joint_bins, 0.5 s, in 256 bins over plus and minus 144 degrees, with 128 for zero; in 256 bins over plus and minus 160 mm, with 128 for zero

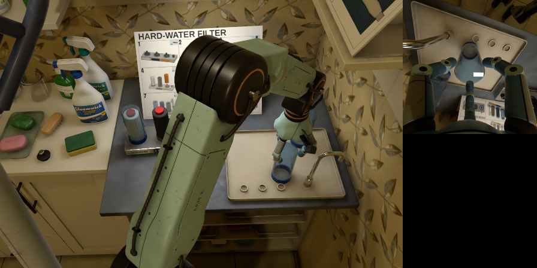R joints 19 22 103 3 48 -119, 447 -157 132, 0 0 -100, -14 99 0, 57, tips 0 -37 146, 31 18 147, -33 19 146. Torso joints 280. Base. Camera -166 -179 910, 58 27 -77, 37 -93 -4

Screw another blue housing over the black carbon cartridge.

128 127 128 128 129 128 68 128 144 122 111 118 119 148 117 118 128 128 128 128
